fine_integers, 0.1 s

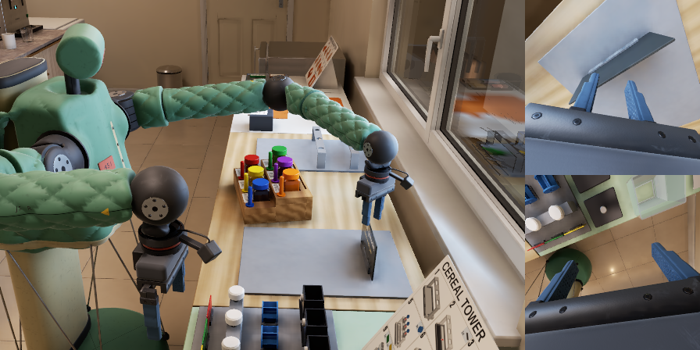R 564 -686 292, 0 0 -100, 0 -100 0, 110. L 924 -57 147, 0 0 -100, -63 -77 0, 40. Base. Camera 825 -1337 860, -14 89 -43, 99 17 2
56403,-68617,29200,-31406,18,26,11000,92363,-5711,14736,-29578,10534,33,3985,0,0,0

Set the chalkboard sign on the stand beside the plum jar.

56381,-68622,29164,-31394,19,34,11000,92364,-5681,14455,-27202,15657,44,3985,-4,6,0
